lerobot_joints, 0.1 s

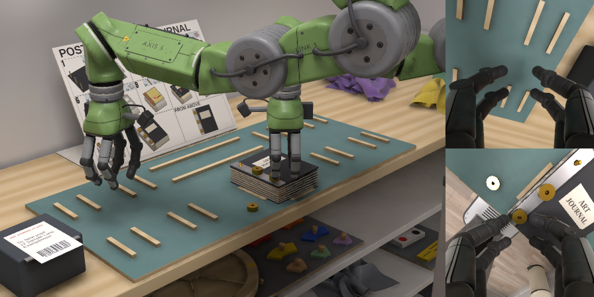R joints -43 -34 71 62 138 121 -135, 332 34 79, 0 0 -100, 73 -69 0, 27, tips 18 -21 147, 18 21 147, -18 21 147, -18 -21 146. L joints 18 -17 76 38 41 -119 -49, 481 330 110, 0 0 -100, -32 95 0, 32, tips 18 24 147, 18 -24 146, -18 -24 147, -18 24 146. Torso joints 771. Base. Camera -495 939 626, 69 -62 -38, -67 -74 -2
{"right_j1.pos": -42.8, "right_j2.pos": -34.5, "right_j3.pos": 70.7, "right_j4.pos": 61.8, "right_j5.pos": 138.3, "right_j6.pos": 121.1, "right_j7.pos": -135.5, "right_grip.pos": 21, "right_thumb_x.pos": 18.5, "right_thumb_y.pos": -21.4, "right_thumb_z.pos": 146.7, "right_index_x.pos": 18.4, "right_index_y.pos": 21.4, "right_index_z.pos": 146.5, "right_middle_x.pos": -18.4, "right_middle_y.pos": 21.3, "right_middle_z.pos": 146.7, "right_ring_x.pos": -18.4, "right_ring_y.pos": -20.9, "right_ring_z.pos": 146.5, "left_j1.pos": 18.3, "left_j2.pos": -17.3, "left_j3.pos": 76.2, "left_j4.pos": 38.0, "left_j5.pos": 40.6, "left_j6.pos": -119.3, "left_j7.pos": -48.9, "left_grip.pos": 26, "left_thumb_x.pos": 18.5, "left_thumb_y.pos": 24.1, "left_thumb_z.pos": 146.7, "left_index_x.pos": 18.4, "left_index_y.pos": -24.4, "left_index_z.pos": 146.2, "left_middle_x.pos": -18.4, "left_middle_y.pos": -23.8, "left_middle_z.pos": 146.7, "left_ring_x.pos": -18.4, "left_ring_y.pos": 23.8, "left_ring_z.pos": 146.4, "t1.pos": 770.7, "forward.pos": 0.0, "left.pos": 0.0, "turn_left.pos": 0.0}

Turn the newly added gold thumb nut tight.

{"right_j1.pos": -41.4, "right_j2.pos": -35.1, "right_j3.pos": 73.0, "right_j4.pos": 58.1, "right_j5.pos": 140.0, "right_j6.pos": 118.1, "right_j7.pos": -161.1, "right_grip.pos": 21, "right_thumb_x.pos": 18.5, "right_thumb_y.pos": -20.8, "right_thumb_z.pos": 146.6, "right_index_x.pos": 18.4, "right_index_y.pos": 20.8, "right_index_z.pos": 146.3, "right_middle_x.pos": -18.4, "right_middle_y.pos": 21.0, "right_middle_z.pos": 146.7, "right_ring_x.pos": -18.4, "right_ring_y.pos": -20.7, "right_ring_z.pos": 146.7, "left_j1.pos": 18.3, "left_j2.pos": -17.3, "left_j3.pos": 76.2, "left_j4.pos": 38.0, "left_j5.pos": 40.6, "left_j6.pos": -119.3, "left_j7.pos": -48.9, "left_grip.pos": 26, "left_thumb_x.pos": 18.5, "left_thumb_y.pos": 23.3, "left_thumb_z.pos": 146.6, "left_index_x.pos": 18.4, "left_index_y.pos": -25.0, "left_index_z.pos": 147.0, "left_middle_x.pos": -18.4, "left_middle_y.pos": -23.5, "left_middle_z.pos": 146.8, "left_ring_x.pos": -18.4, "left_ring_y.pos": 23.1, "left_ring_z.pos": 146.3, "t1.pos": 770.7, "forward.pos": 0.0, "left.pos": -0.2, "turn_left.pos": 0.0}
